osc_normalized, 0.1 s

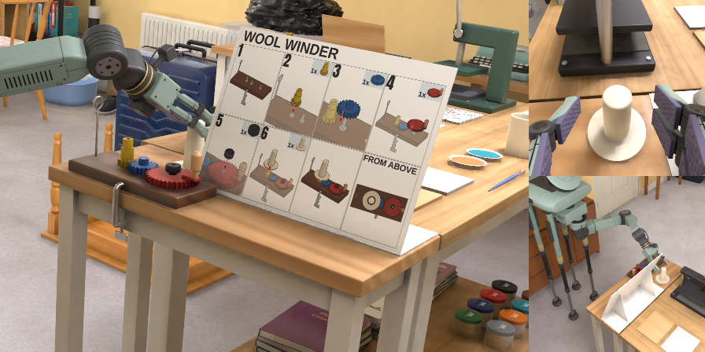R 879 71 104, 82 -13 -55, -15 -99 0, 74. Base. Camera -335 -820 467, 82 48 -29, 53 -84 10

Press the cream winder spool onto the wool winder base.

[0.031, -0.006, -0.060, 0.000, 0.000, 0.000, 0.18, 0.000, 0.000, 0.000]
